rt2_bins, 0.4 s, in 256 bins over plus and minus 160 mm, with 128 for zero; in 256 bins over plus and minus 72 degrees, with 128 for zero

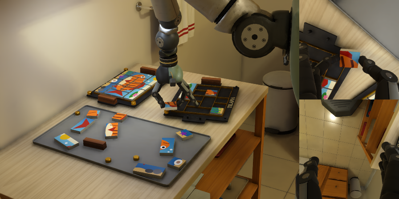R 405 72 1057, 0 0 -100, 0 100 0, 126, tips 0 -75 145, 23 74 147, 0 74 147, -23 74 147. L 310 521 910, 0 -1 -100, -28 96 -1, 36, tips 0 28 145, 23 -87 141, 0 -25 146, -23 -78 145. Base. Camera -1057 203 1632, 86 25 -45, 25 -97 -6

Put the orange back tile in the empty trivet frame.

0 128 128 128 128 128 128 0 128 128 128 128 128 128 128 128 128 128 128 128 175 109 129 128 128 70 212 128 128 128 128 128 128 128 128 128 128 128 128 128 128 128
